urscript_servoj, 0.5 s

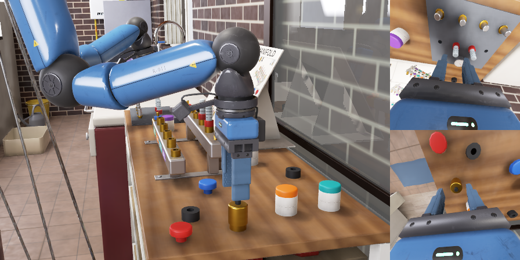R joints 30 10 96 0 -107 -30, 439 -425 979, 0 0 -100, 1 100 0, 52. L joints 42 1 110 11 -100 -40, 400 453 1002, 26 -1 -96, 1 100 0, 37. Torso joints 834. Base. Camera 245 -1114 1261, 17 95 -25, 98 -19 -2
servoj([0.5305, 0.1783, 1.6810, 0.0019, -1.8617, -0.5226]) # right
rq_move(113) # right
servoj([0.7390, 0.0203, 1.9256, 0.1857, -1.7476, -0.6960]) # left
rq_move(154) # left
set_torso([0.834])
set_base([0.000, 0.000, 0.0000])

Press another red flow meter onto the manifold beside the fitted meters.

servoj([0.7363, 0.0186, 1.9113, 0.1805, -1.7288, -0.6964]) # left
set_base([0.000, 0.000, 0.0001])
